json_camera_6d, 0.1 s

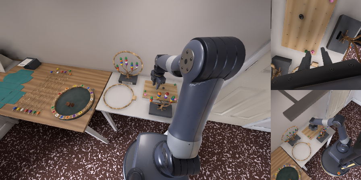R 152 -31 725, 0 60 80, 43 72 -55, 32. Base. Camera 714, 0 -59 -81
{"arm": {"position": [0.152, -0.031, 0.725], "rotation": [0.905, -0.341, 0.254, 0.426, 0.721, -0.546], "gripper": 0.032}, "base": [0.000, 0.000, 0.000]}

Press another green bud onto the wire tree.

{"arm": {"position": [0.120, -0.025, 0.770], "rotation": [0.797, -0.484, 0.362, 0.605, 0.641, -0.473], "gripper": 0.032}, "base": [0.000, 0.000, 0.000]}
